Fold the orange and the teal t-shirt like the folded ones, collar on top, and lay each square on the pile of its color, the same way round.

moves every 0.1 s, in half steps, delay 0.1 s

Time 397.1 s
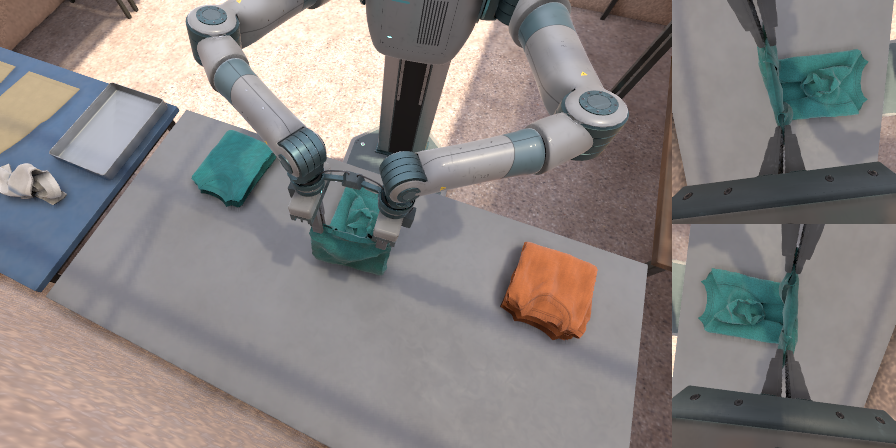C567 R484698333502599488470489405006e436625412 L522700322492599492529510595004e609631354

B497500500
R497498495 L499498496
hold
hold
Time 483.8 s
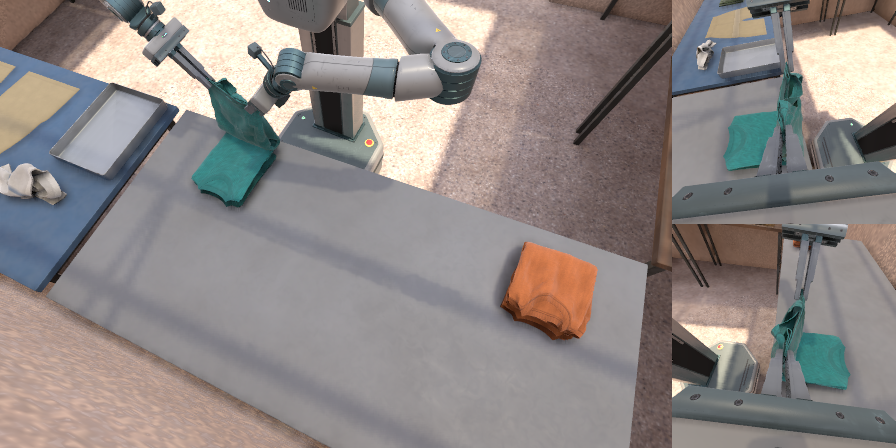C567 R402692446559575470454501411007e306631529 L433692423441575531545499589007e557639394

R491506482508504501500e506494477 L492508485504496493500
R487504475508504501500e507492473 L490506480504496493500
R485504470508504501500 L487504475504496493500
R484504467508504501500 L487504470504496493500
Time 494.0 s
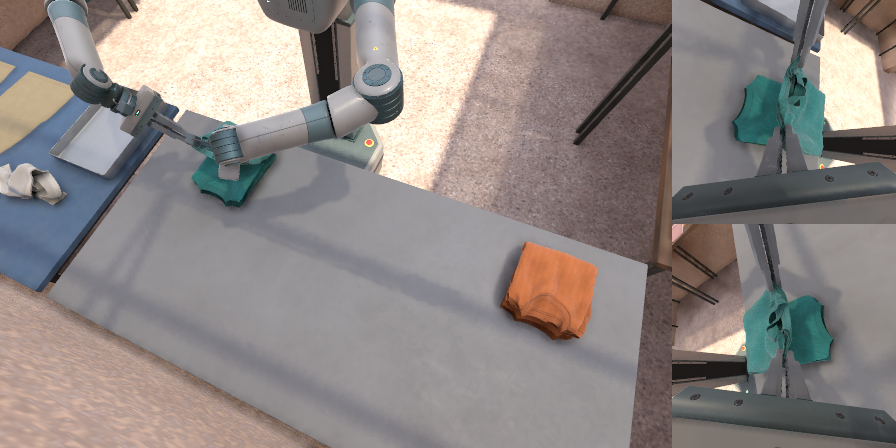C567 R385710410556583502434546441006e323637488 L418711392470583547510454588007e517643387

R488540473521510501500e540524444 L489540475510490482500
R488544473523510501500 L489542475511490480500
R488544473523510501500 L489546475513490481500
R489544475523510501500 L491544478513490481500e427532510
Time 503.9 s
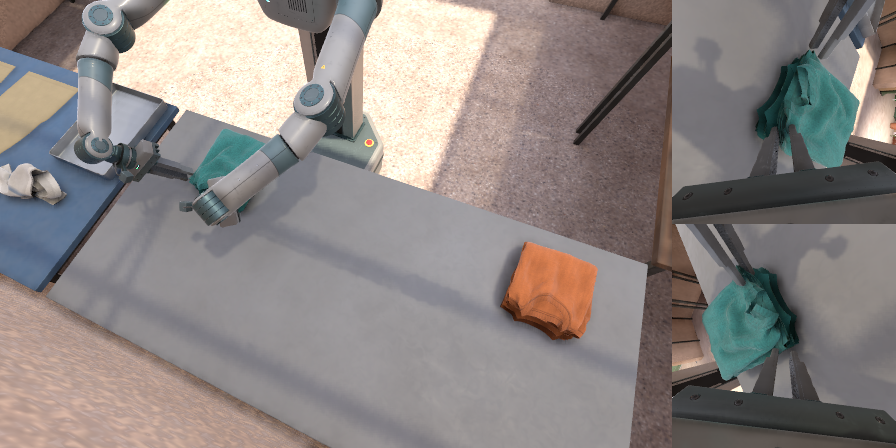C567 R373735397552583520422556470021e344653465 L415734376487583555481444580019e488658392

R477500492496500507500 L513506473490500499500
R479498493496500507500 L513504475491500497503
R481494494497500508500 L511500478491500497500
R483488494497500508503 L511494480491500497503
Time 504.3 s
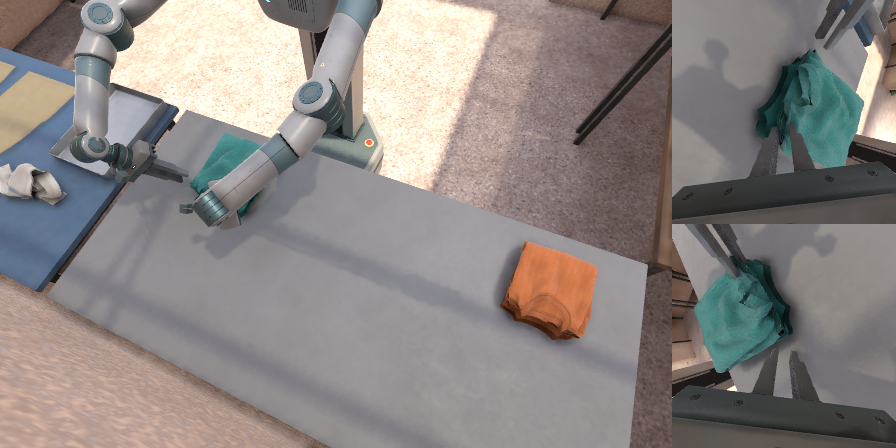C567 R369735395549585518420552469021e344652465 L416735372488585551481447583020e488656392

R485478495497500508500 L510484482491500497500
R486468497497500508500 L509472484
R490462499 L506462489492500499500
R493458502497500508500 L504458493492500499500
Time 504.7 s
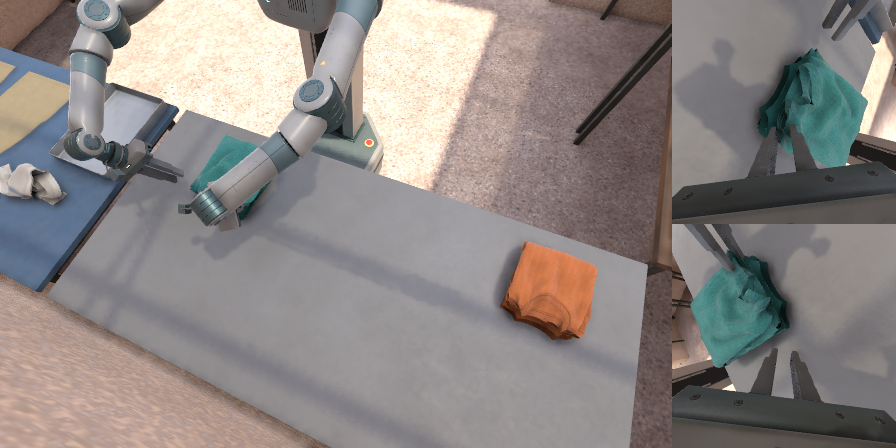C567 R367731394545587517418549469024e343648465 L417732369489587548480451585023e489653391

R497460503494494511500 L503458497488504498500
R499460502491488516500 L504460501482510498503
R501462503489484520503 L501460503478514497500
R501460503489482522500e503448499 L501460504476516496500e506450500
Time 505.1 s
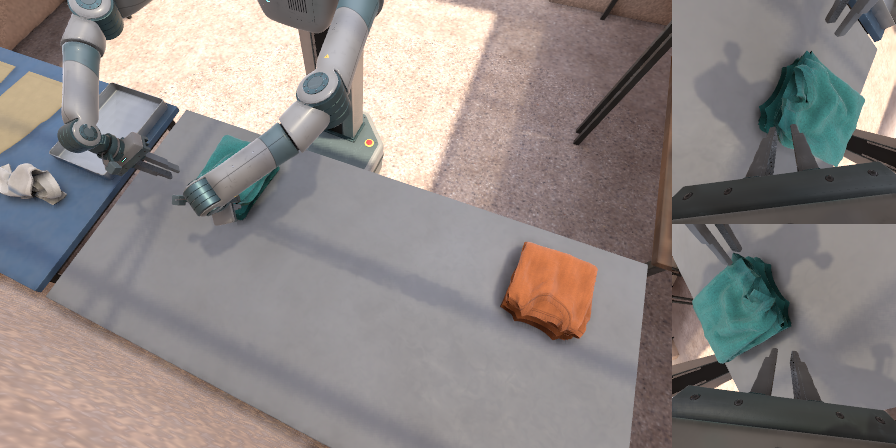C567 R366725394538591516417541463025e341642467 L418726368492591540483459590026e492646390

R504460506488482523500e504444499 L500460506476516496500e505446497
R506460506488482523500e505444497 L499460508474516496500
R510460508488482523500e504448501 L498458512475516498500
R512460508489482522500e506450502 L498460512476514496503
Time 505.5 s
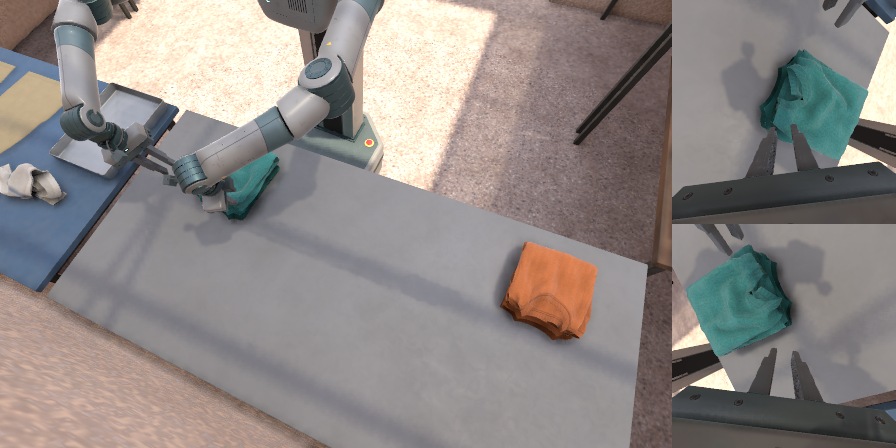C567 R367719395525596513417528452027e340632468 L417720369497596528491472595026e494637389

R509470505492486516500 L501470511484510499500
L500482506490506499500
hold
L501498503
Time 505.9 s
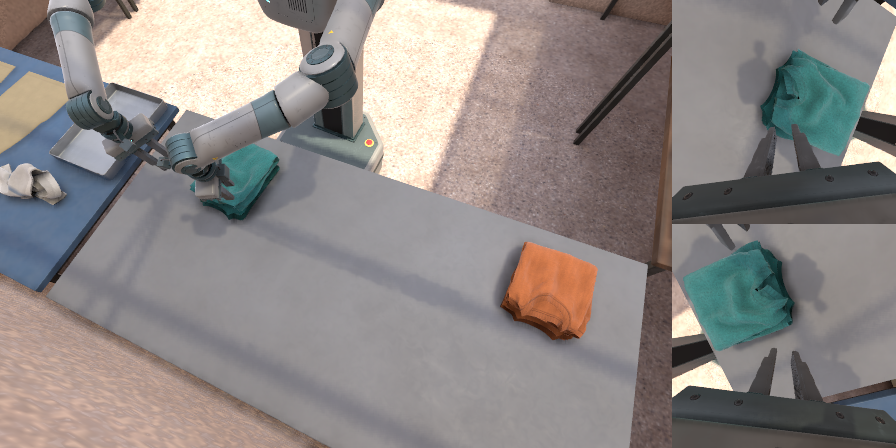C567 R368716395517598511418520447027e341626469 L417716370499598521495479598029e495632390

hold
hold
R503496503
hold
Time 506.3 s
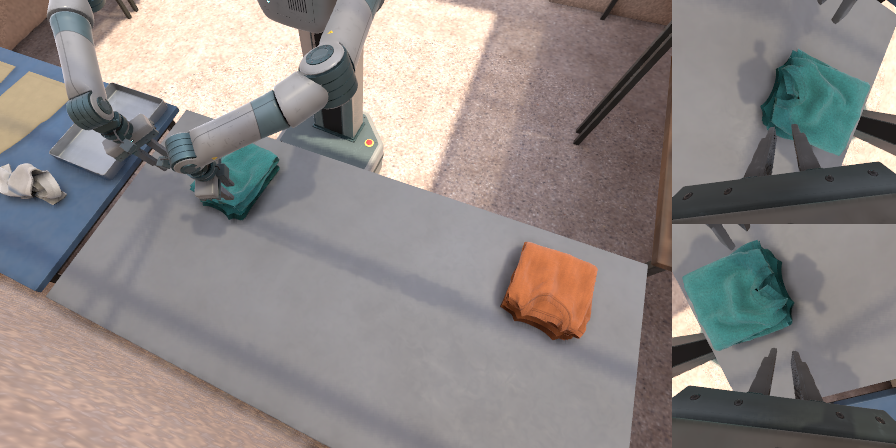C567 R368716395517598511418520447027e341626469 L417716370499598521495479598029e495632390

hold
hold
R509498497501510498503 L504498499502486501500
R518500491501522498500 L509500499502474501500
R526500485501530496500 L511500497502462501500
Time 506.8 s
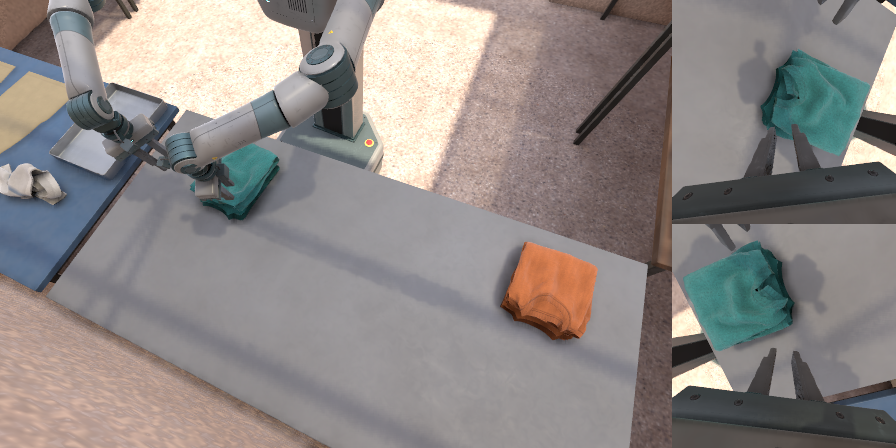C567 R368716394518598511417521448030e341627468 L417716370498598521492479597029e496632389

R528502484499534496500 L511502497503458503503
R528502484499534496500 L511502497503456503500
R528504486501534496503e512506489 L509504497503456503500e525500496
R526506485501534496500e514502490 L507504498504458501500
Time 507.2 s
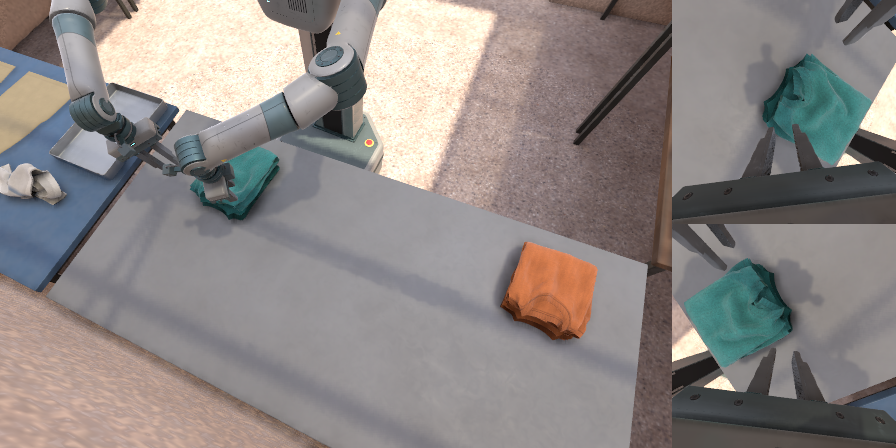C567 R373716392521597508409523464033e342627468 L419717369492597521470477593032e502632388

R525506487501534496500e511504491 L506504500504458501500
R523506487499536496500 L504504501504456501500
R523506489499534496500 L504506501504456501500
R522508491501532498500 L501508503502460501500
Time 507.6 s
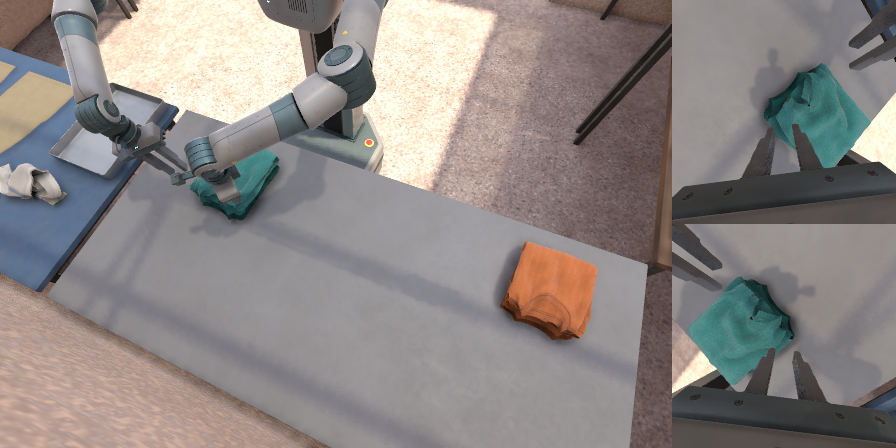C567 R377718389524597504405525482033e343627467 L420718369487597521450475583032e506631388

R520512490501528498500 L501510503501464503500
R520516492501526498500 L497514503501468503500
R520518492499526496500 L496518505501468503500
R519520494499526496500 L494522506504470501500
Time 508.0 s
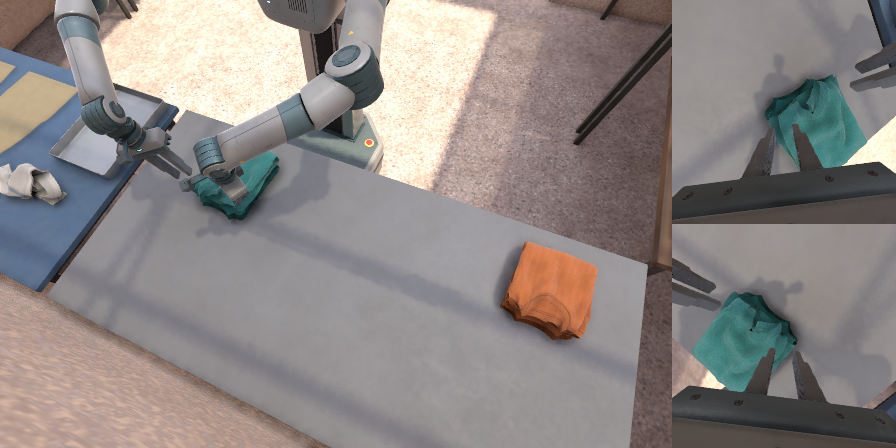C567 R380720387526597500403526498033e343628467 L420720369482597519434474571032e509632388

R516520495499524496500 L494522506502470501500
R511516497501516498500 L494514504502478501500
Le496502501
hold
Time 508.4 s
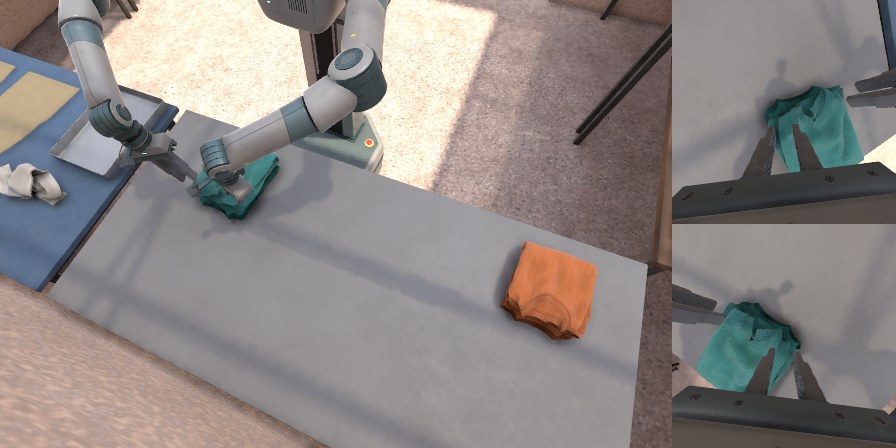C567 R382723386528596497404528509033e343629466 L419723369479596517425473560032e510633387

hold
hold
hold
hold
R502506501500500500496 L499508502500500500497
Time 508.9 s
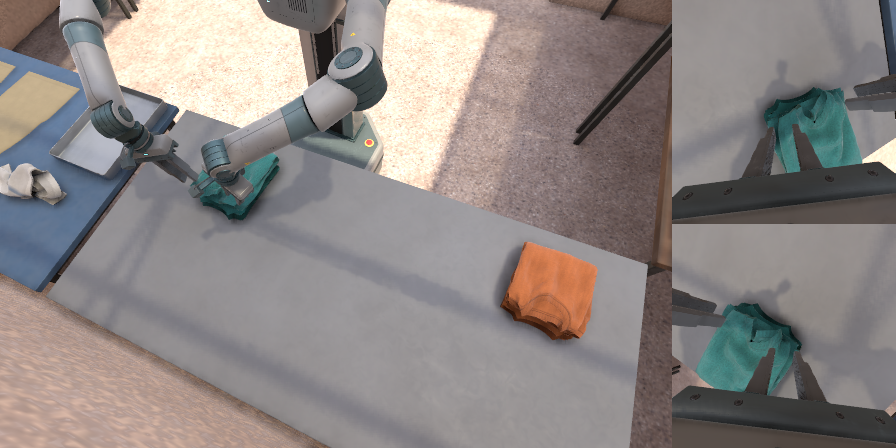C567 R382723386527596497404528510033e343629466 L418723369478596517424472559032e509632387

R504516501500500500494 L497518501500500500495
R504524501e509518491 L497528501
R504528501500500500497 L496530501
R504528501 L496530501
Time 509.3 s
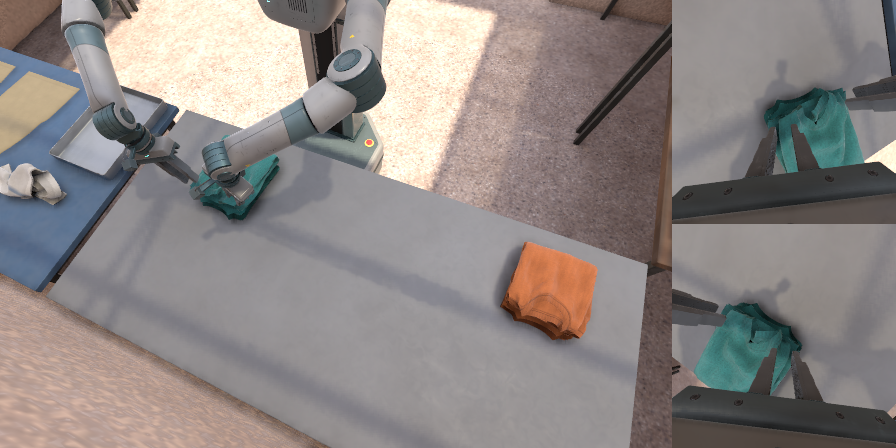C567 R383726386528596497404528510024e344631465 L418726369478596517424472559027e508635387

R504528501 L496530501
R504524501 L497526501
R502522501 L497522501500500500497
R501518503 L499520504
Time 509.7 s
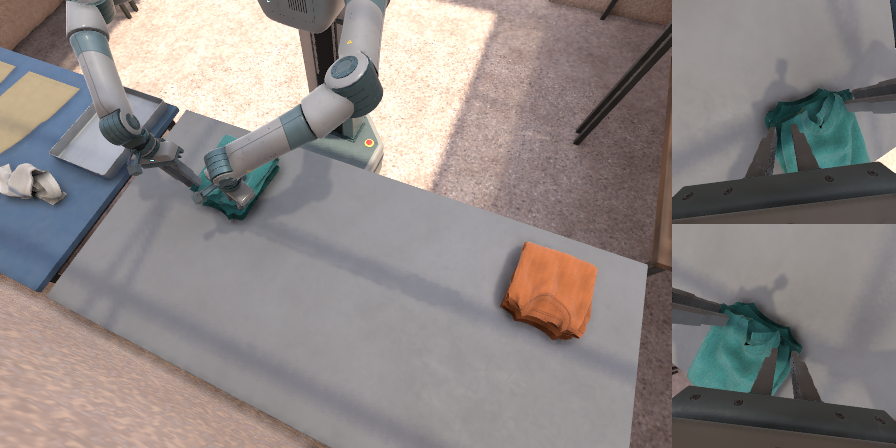C567 R383731386528596498404528510024e345634464 L417731369478596517424472559027e507638387

R501518503 L499518504
R501518503 L499516504
R501516503 L499516502
R501512503
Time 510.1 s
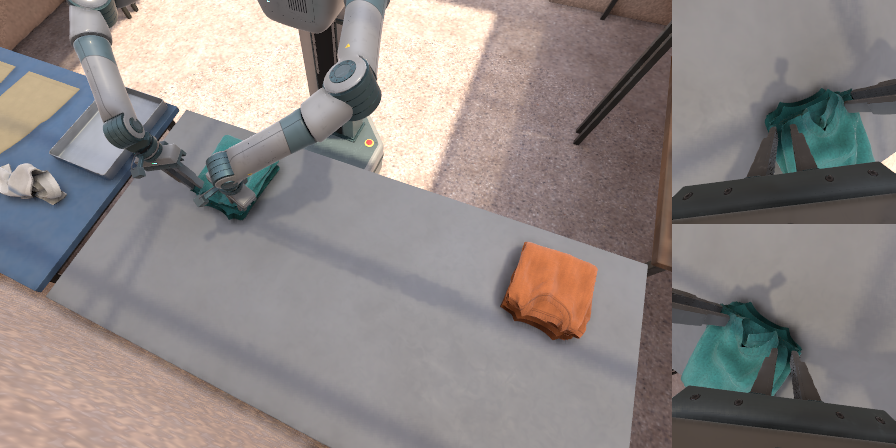C567 R383734386528596498404528510024e345636464 L417734369478596517424472559023e507640387

hold
hold
R502504501500500500500
hold
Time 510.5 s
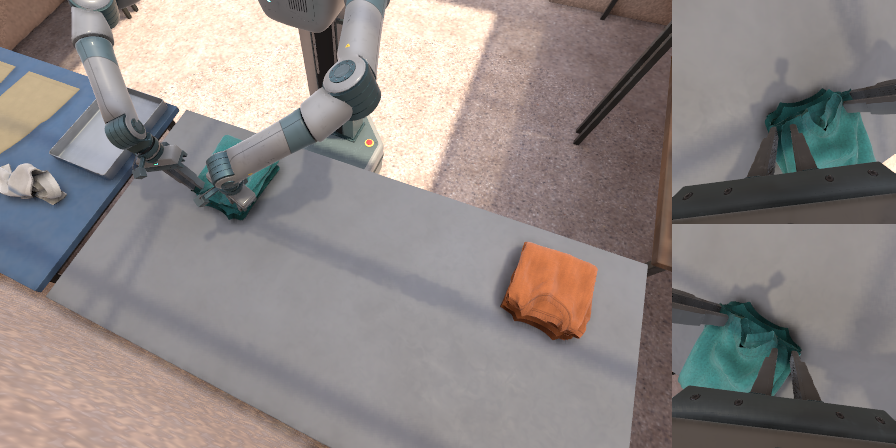C567 R383734386527596497404527510024e345636464 L417734369478596517424473559023e506640387

hold
R501504503
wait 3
R501502503 L501506503
R501500503 L501504503
R501498503 L501500503e496500501
R501496503500500500492 L501498503500500500493e497498501
Le493496502
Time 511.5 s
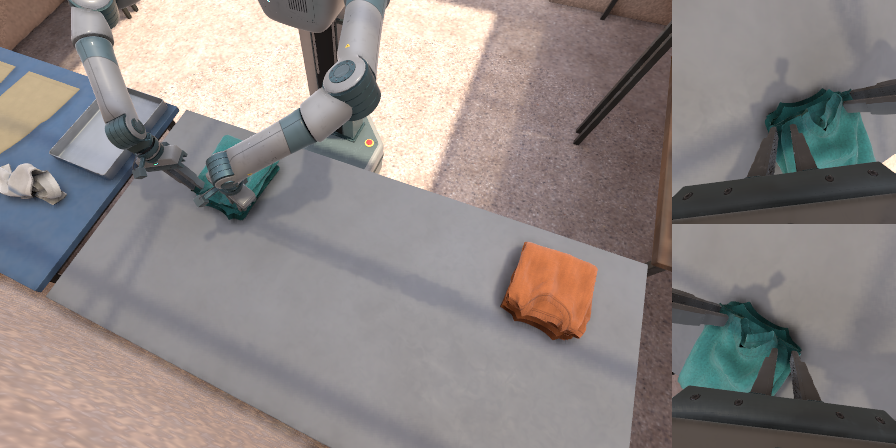C567 R383734386527596497404527510024e345636464 L417734369479596517424473559021e506639387

Re506502494
hold
R501496503 L499498504
hold
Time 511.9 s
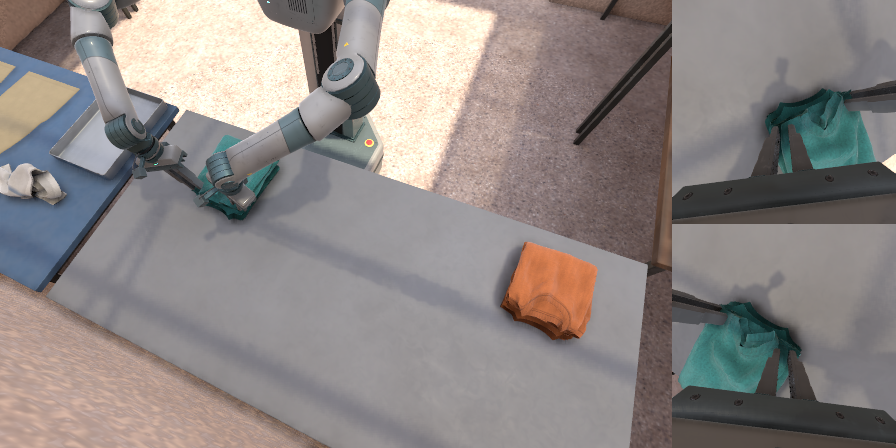C567 R383734386527596497404527510016e345635464 L417734369479596517424473559016e506638387

hold
R501498503500500500495 L501498503500500500494
hold
L501500503
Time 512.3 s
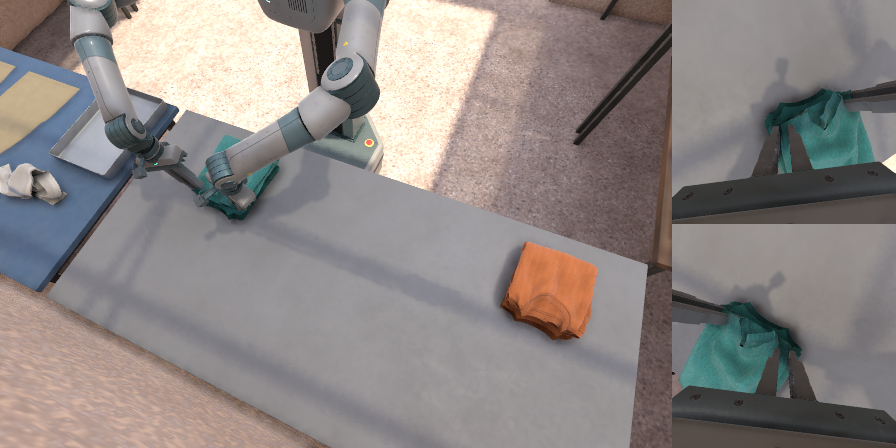C567 R383734386527596497404527510011e345635464 L417734369479596517424473559011e506638387

R501500503
R501500503500500500496 L501500503499500502496
hold
R499500502500500500503
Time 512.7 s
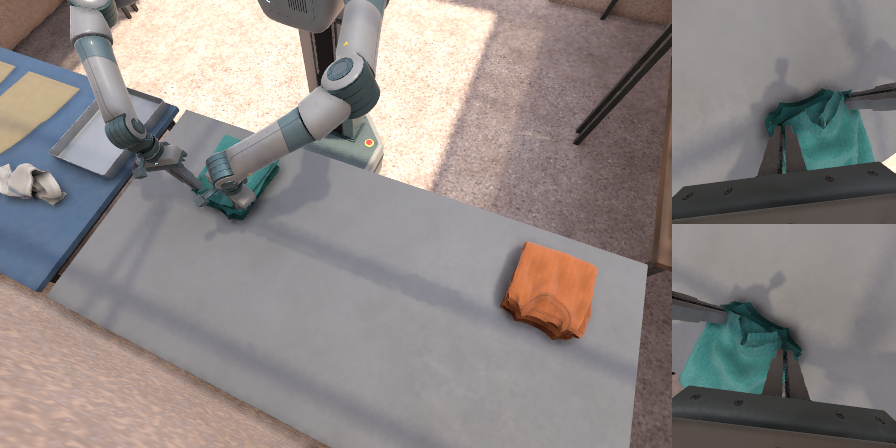C567 R384734386527596497404527510005e345635464 L417734369478596517424472559006e506638387

L499502502
R499500502500500500497
hold
hold
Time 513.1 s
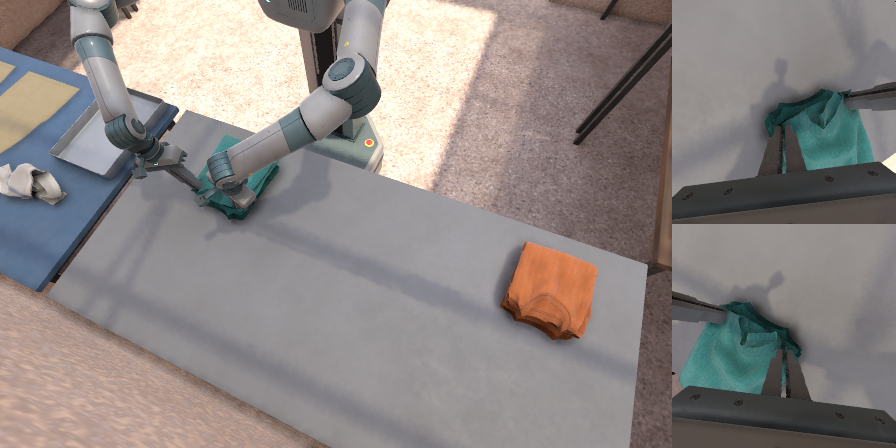C567 R383734386527596497404527510004e345635464 L417734369478596517424472559006e506638387

hold
R501500503
R501500503500500500490
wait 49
R499496502 L502498501
R497492501 L502494501
R496490501 L504490499
R495488503 L504488499
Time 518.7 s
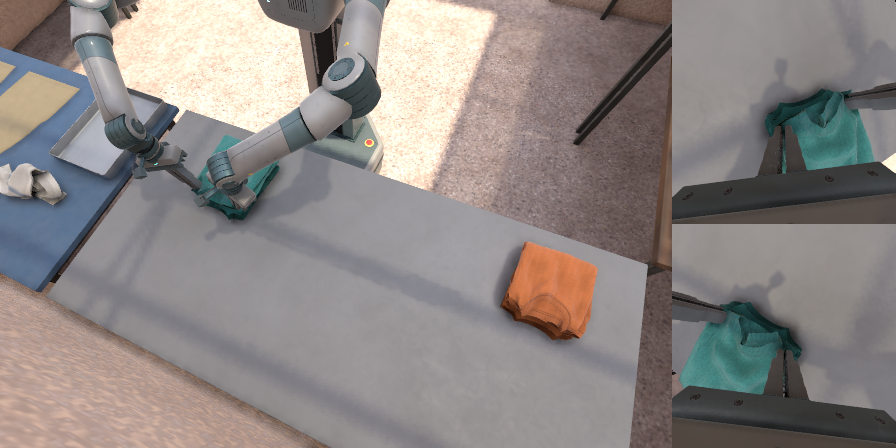C567 R383734386527596498404528510003e345635464 L417734369478596517424472559006e507638387

R495488503 L504488499
R497486503 L503488499
hold
L502492501500500500495
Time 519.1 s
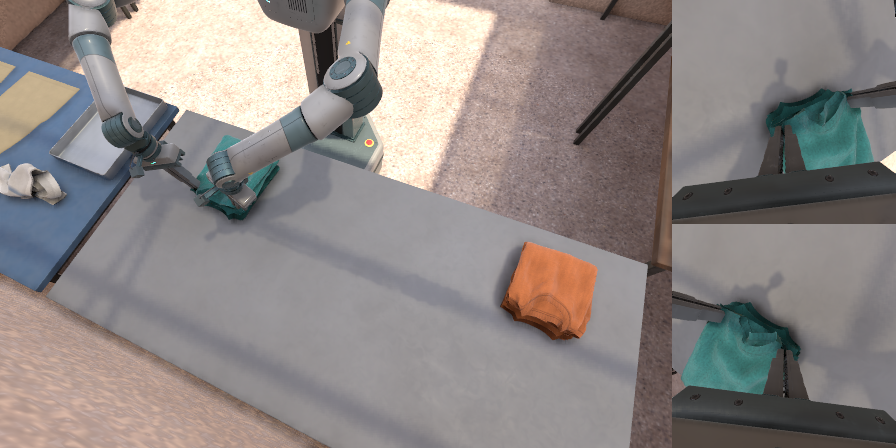C567 R383732386527596497404527510003e344634465 L418732369478596517424472559005e507637387

R499496502
hold
R499498502 L499498502
hold
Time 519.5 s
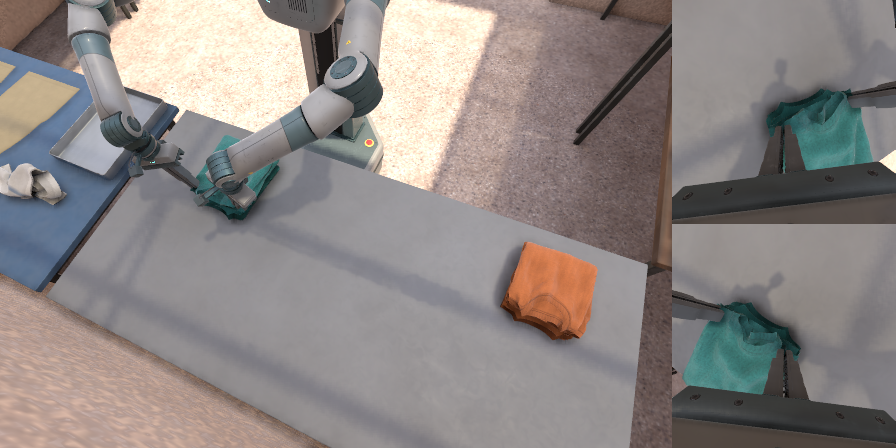C567 R383732386527596498404527510003e344634465 L418732368478596517424472559005e507637387

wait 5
L499498504
hold
hold
hold
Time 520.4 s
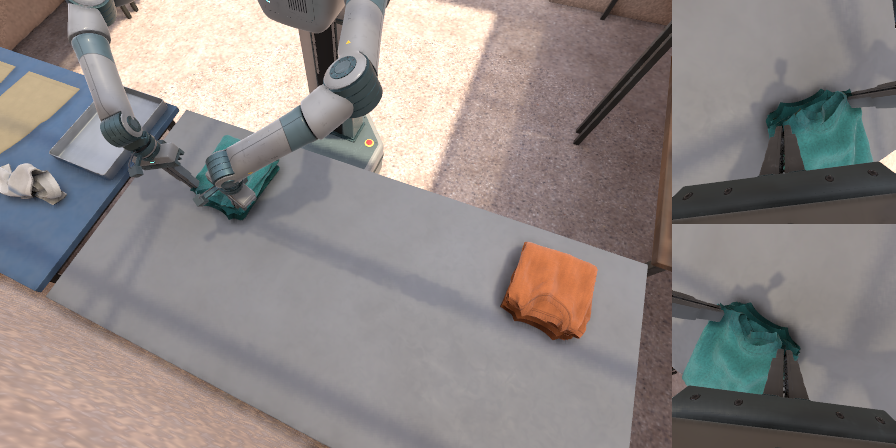C567 R382732386527596498404527510003e344634465 L418732368478596517424472559003e507637387

hold
L501498503
hold
R499498502 L502498501
R497498501 L504498499
R495498503 L505498497
R493498502 L505500497
R493500502 L505500497
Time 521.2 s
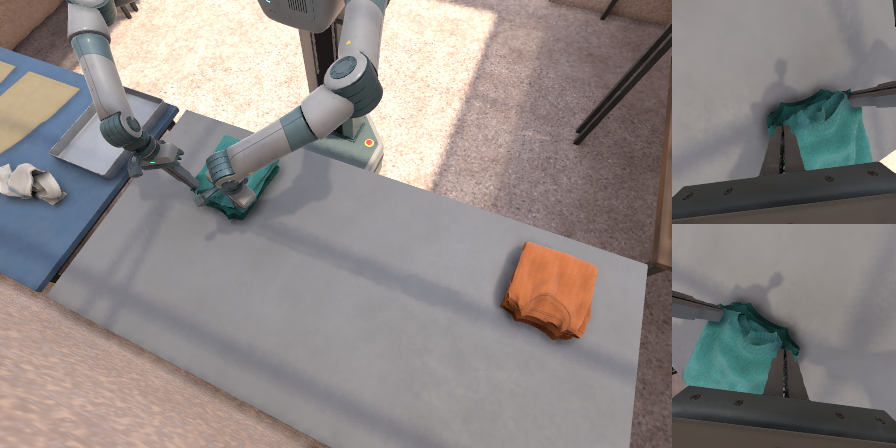C567 R382732386527596498404527510003e344634465 L418732368478596517424472559003e507637387

R493500502 L505500497
R493500502 L506498496
L506498496
R495498503
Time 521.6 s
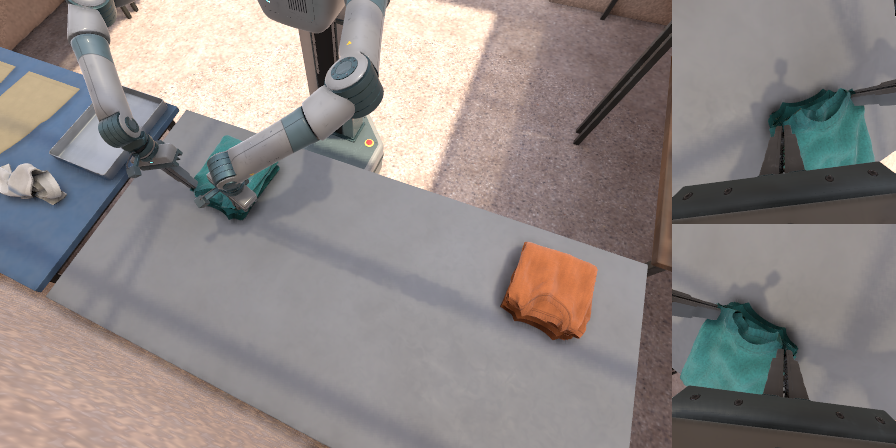C567 R381732385527596498404528510003e344635465 L419732367478596517424472559003e508637387

hold
hold
hold
hold
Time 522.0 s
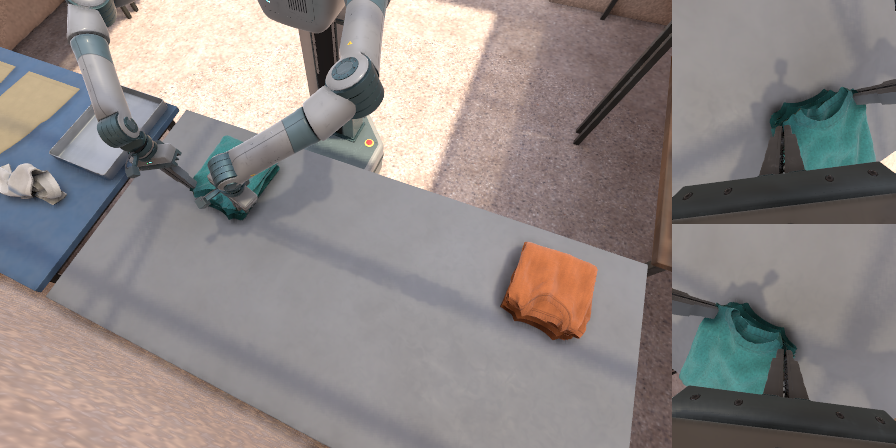C567 R380732385527596497404527510003e344635465 L419732367478596517424472559003e508637387

hold
hold
hold
L501498503
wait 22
R502502501 L501502503
R504508501 L504506501
R506512502 L506510502
R506512502 L506512500
R504510501 L506512502
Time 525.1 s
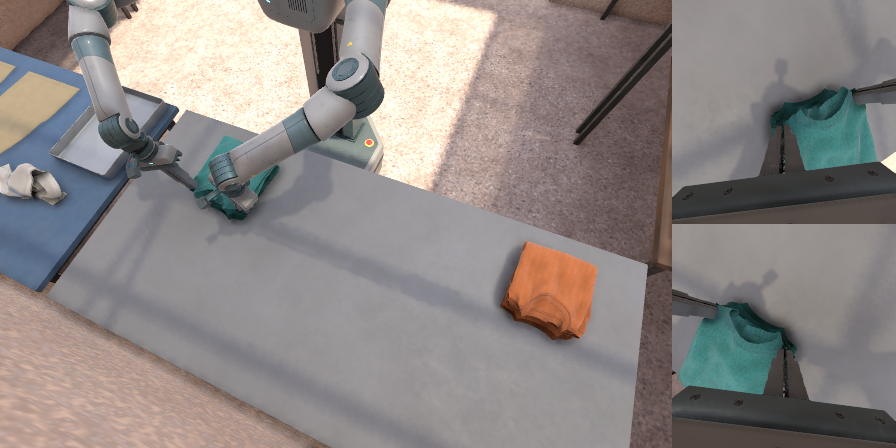C567 R381733385527596498404527510003e344636465 L419733367478596517424472559003e509638387

R504508501 L504510501
R502508501 L504512501499500497500
R502508501 L504512501
hold
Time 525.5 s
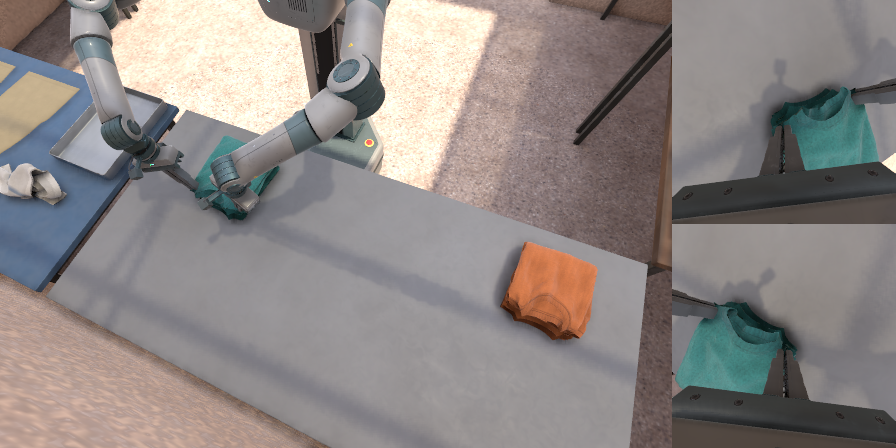C567 R381734385527596497404527510003e344637464 L419734367477596517424471559003e508639387

R501506503
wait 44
L503508503
R500504506 L503506505
R499504508 L502506507
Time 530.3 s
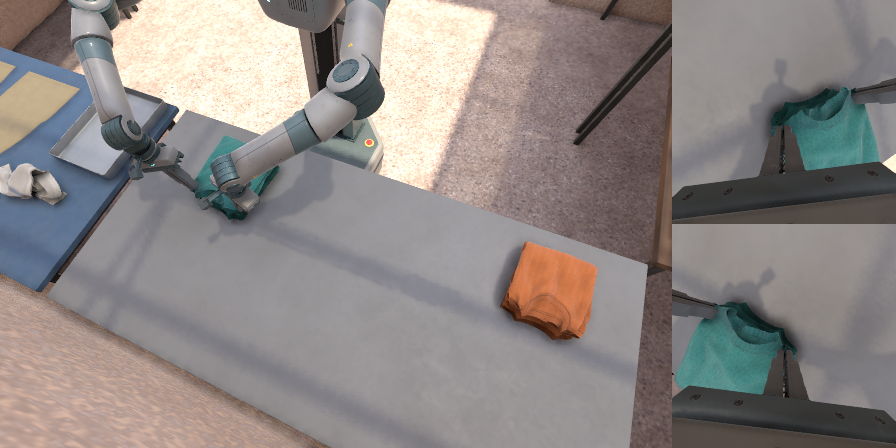C567 R381735385527596497404528510003e344637464 L419734367477596517424472559003e508639387

R498504512 L501506511
R499504515 L500506513
R497504516e496500505 L499506515
R496504518e497500503 L499506516
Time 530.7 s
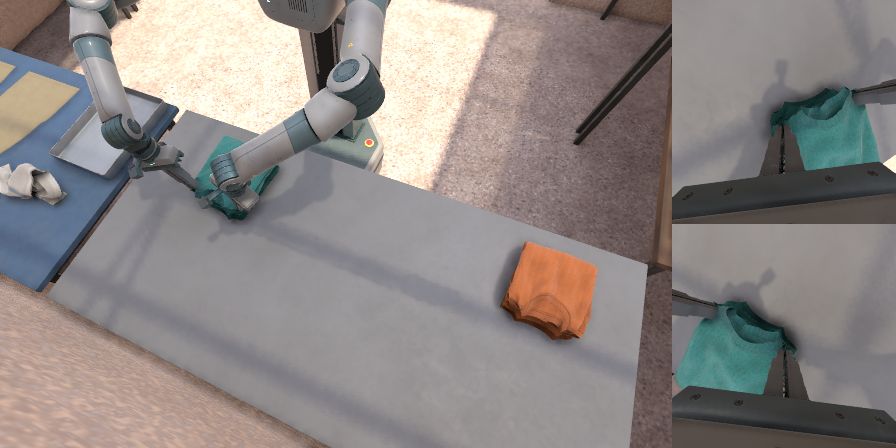C567 R381734386528596497404528510003e343636465 L419734368478596516424472559003e508639387

R496504518e500498500 L498504518
R496504518e496502505 L497504520
R497504516e496504505 L496506518
R497506514e499504502 L497506516
